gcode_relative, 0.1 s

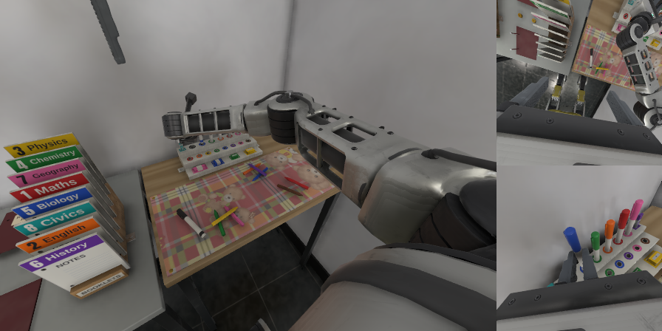R 706 -252 132, 71 -50 -50, -58 -81 0, 13. L 433 -11 419, 0 0 -100, 0 -100 0, 110. Base. Head -36 40. Camera 109 -49 460, 62 -45 -64, -58 -81 0

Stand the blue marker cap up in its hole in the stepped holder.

T1 G91 G1 X0.3 Y0.4 Z-1.0 A0.0 B0.0 C0.0 S9.8
